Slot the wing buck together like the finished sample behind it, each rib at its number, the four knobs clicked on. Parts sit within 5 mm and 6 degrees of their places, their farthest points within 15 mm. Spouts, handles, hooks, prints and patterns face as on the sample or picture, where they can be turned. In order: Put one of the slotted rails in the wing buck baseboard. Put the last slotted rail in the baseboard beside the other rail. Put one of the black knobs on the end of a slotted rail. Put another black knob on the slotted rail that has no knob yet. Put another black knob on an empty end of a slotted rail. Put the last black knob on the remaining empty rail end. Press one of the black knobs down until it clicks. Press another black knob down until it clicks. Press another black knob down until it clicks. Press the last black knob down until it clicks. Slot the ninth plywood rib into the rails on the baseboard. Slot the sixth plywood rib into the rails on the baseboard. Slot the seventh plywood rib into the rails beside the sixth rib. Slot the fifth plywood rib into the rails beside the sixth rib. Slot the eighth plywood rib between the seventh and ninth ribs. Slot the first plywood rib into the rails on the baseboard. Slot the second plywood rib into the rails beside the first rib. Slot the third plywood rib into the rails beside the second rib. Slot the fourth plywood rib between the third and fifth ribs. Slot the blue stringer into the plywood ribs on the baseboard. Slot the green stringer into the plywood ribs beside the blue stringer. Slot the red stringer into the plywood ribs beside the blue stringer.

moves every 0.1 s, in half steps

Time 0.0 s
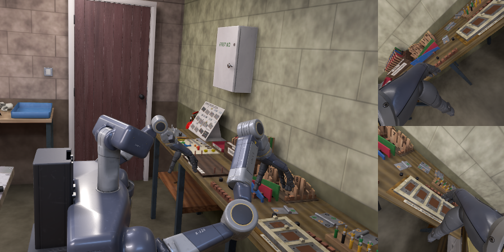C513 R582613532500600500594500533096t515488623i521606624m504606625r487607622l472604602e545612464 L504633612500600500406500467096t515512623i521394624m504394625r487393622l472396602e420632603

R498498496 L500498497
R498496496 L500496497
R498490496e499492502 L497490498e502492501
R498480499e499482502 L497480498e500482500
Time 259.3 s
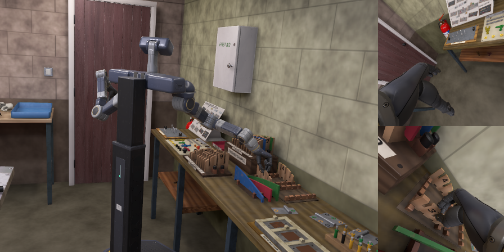C513 R620662714515596477594493533001t515538624i524555625m506554625r490540564l479539558e538608771 L364607878499600500457499410096t515512623i521394624m504394625r487393622l472396602e359615809

Rt501512496i499495498m500493497r500500497
Rt501511497r500500497l501501498
Rr500500497l500500498
Rr500500497l500500498
R498496499
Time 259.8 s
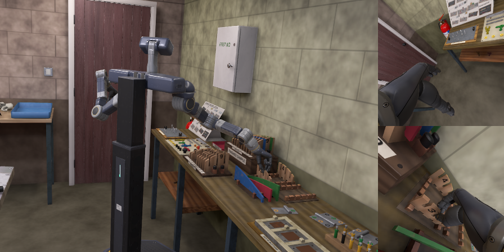C513 R620662714515596477594493534001t516538625i524555625m507554626r490540560l479540554e538608771 L364607878499600500457499410096t515512623i521394624m504394625r487393622l472396602e359615809

R500478497r500501497l500501498e505484506
R500454497e510472510
R497426500500504500500e508460516
R492408504500506500500m499492497r500501499l500501498e503452522
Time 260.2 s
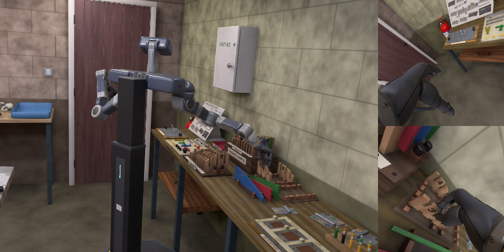C513 R619652714515596477594493533001t516538625i524555625m507554625r490541557l478541552e540602773 L364607878499600500457499410096t515512623i521394624m504394625r487393622l472396602e359615809

R479408514500516500500t500513495i498494498m499492496e484448535
R466424525502528501500t500515495i498493498m499491496r500501499e458454546
R459448532500534503500t500516494i498492497m498491495r499501499e440460550
R455468534499536502500r499501499e427468548
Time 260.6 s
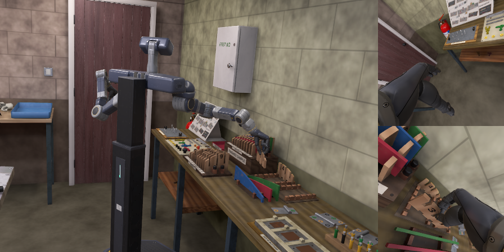C513 R613636719510596475599493515000t516539625i524555626m507553626r490542556l478542551e532592782 L364607878499600500457499410096t515512623i521394624m504394625r487393622l472396602e359615809

R454480535499536502500r500501499e421474543
R452484537499536502500e418474536
R450486540500538503500
R449486542500538503500
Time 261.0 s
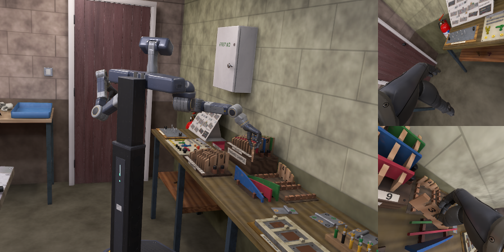C513 R602632728502596473599494487000t516539624i524554625m505553625r490543556l478542551e514586790 L364607878499600500457499410096t515512623i521394624m504394625r487393622l472396602e359615809

R445486544499536502500
R443486547500536500500
R440488547502538501500
R437490551500538503500e431512496
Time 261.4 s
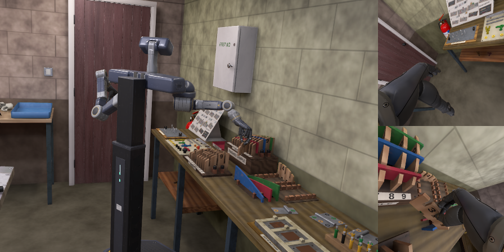C513 R589629739495596474592494461000t516539624i524554625m505553625r490543556l478542551e496588792 L364607878499600500457499410096t515512623i521394624m504394625r487393622l472396602e359615809

R434492555500538503500e436512492
R431494559500538503500e440512490
R426494562500538503500e446506489
R424496565500538503500e451504489
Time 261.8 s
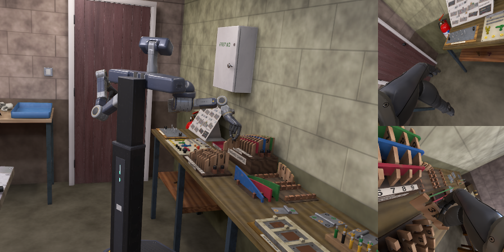C513 R573627753487596476578495437000t516539624i524554625m505553625r490543556l478542551e482590789 L364607878499600500457499410096t515512623i521394624m504394625r487393622l472396602e359615809

R423498567500536503500e458500489
R423502567502534504500e463496490
R423502570502532504500e469492492
R424502568502532504500e475490494
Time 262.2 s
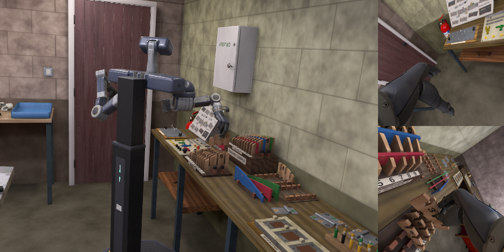C513 R556627769482596481559495420000t516539624i524554625m505553625r490543556l478542551e473590787 L364607878499600500457499410096t515512623i521394624m504394625r487393622l472396602e360615809

R427504565502532504500e478482496
R429512562502530504500e480460500
R442526551502524504500e483450502
R456540539502518501500e490456503
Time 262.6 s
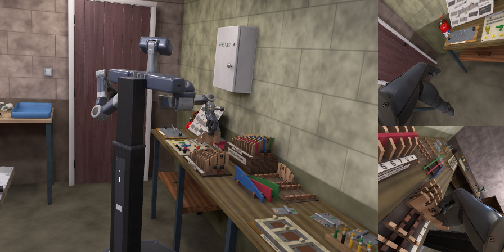C513 R541630783477596486541496409000t516539624i524554625m505553625r490543556l478542551e468583786 L364607878499600500457499410096t515512623i521394624m504394625r487393622l472396602e360615809

R472548524502514501500t501513495i499494498m500494497e496470502
R484550511t500511496i499495498m501495498e502494501
R495548504502504501500t500513496m500494498
R498544499t500511496
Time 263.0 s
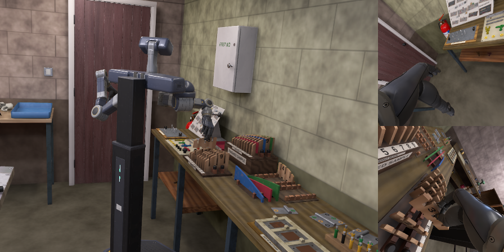C513 R537641787476596488535497406000t516539624i524555625m506553625r490543556l478542551e468581786 L364607878499600500457499410096t515512623i521394624m504394625r487393622l472396602e359615809

R500542497
R500542497m500494497
R500536497
R500528497e503508500
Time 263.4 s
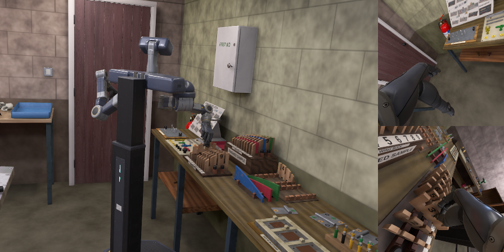C513 R536650787476596488534497406000t516539624i524555625m506553625r490543556l478542551e469587786 L364607878499600500457499410096t515512623i521394624m504394625r487393622l472396602e359615809

R501516496
hold
hold
hold
hold
